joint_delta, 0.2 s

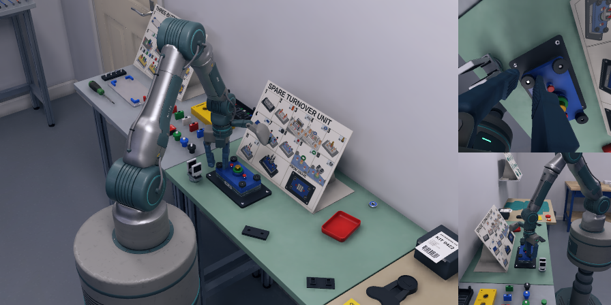R joints -15 37 115 0 28 162, 498 129 926, -1 0 -100, 55 -83 0, 29. Torso joints 260. Base. Camera -745 -1081 2218, 59 56 -58, 68 -74 -2

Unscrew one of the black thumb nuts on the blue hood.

R497502496499500321474 B500500500
